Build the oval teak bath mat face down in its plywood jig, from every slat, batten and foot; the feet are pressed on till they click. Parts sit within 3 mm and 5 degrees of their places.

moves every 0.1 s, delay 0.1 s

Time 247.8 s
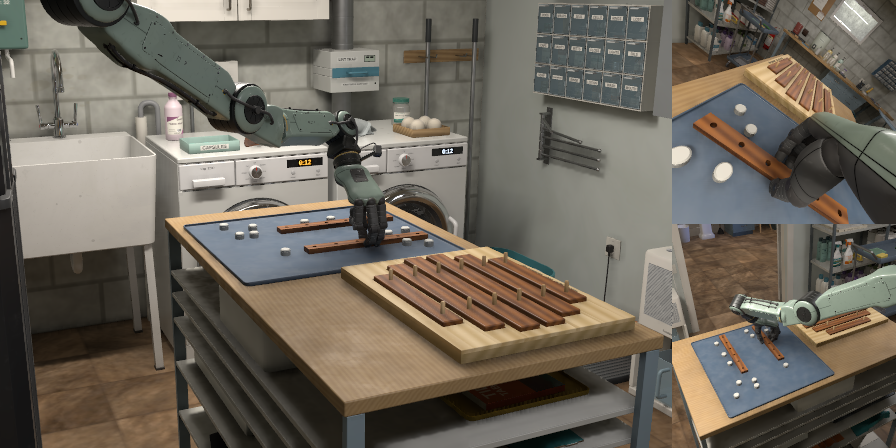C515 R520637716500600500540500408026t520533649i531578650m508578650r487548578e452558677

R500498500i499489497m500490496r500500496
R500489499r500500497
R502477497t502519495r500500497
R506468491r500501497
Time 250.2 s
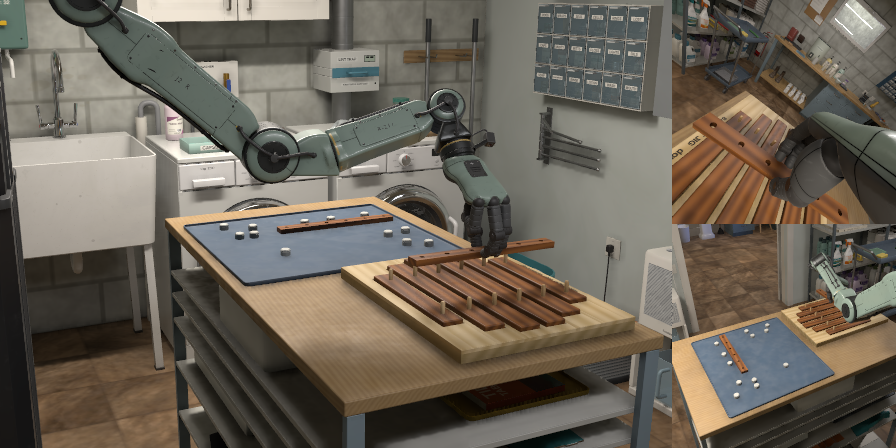C515 R571614622500600500541500409025t520534649i531577650m509578650r487551567e471572629

R515498458
R511498468
R507498478
R503499489
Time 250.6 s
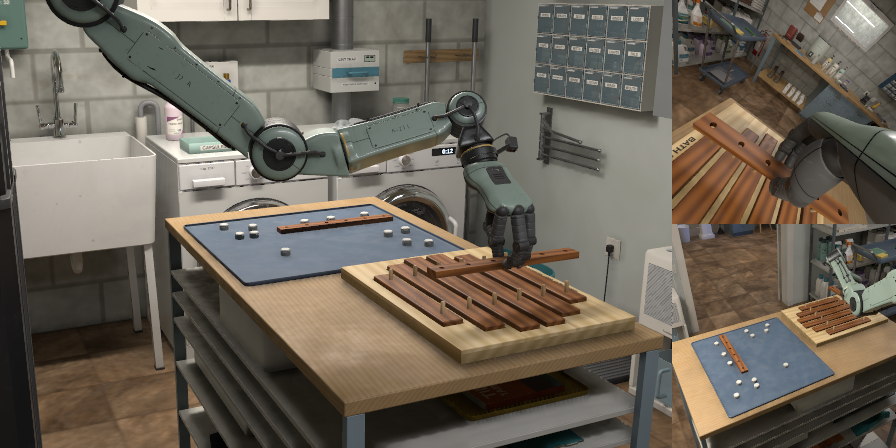C515 R577613605499600501541501409025t520534649i531577650m509578650r487551567e476569620

hold
hold
R500500501
hold
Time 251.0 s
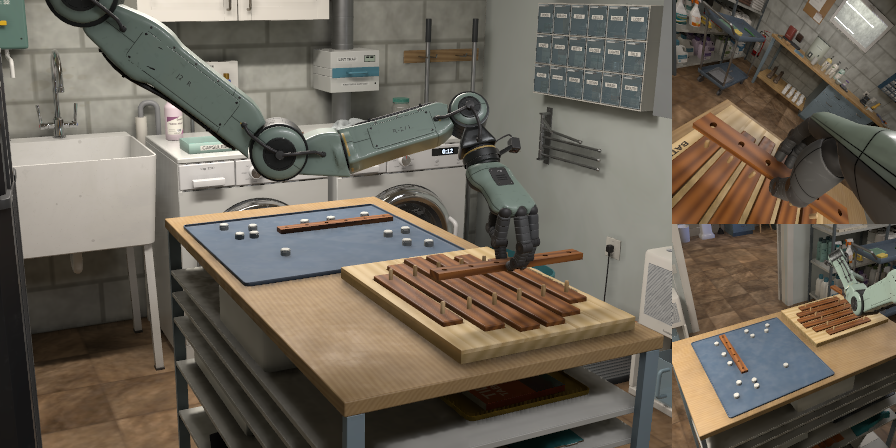C515 R577613604500600500541500409025t520534649i531577650m509578650r487551567e476569619

R500505500e499506500
R500513500e499514500
R500518500e499519500
R500518500e499519500
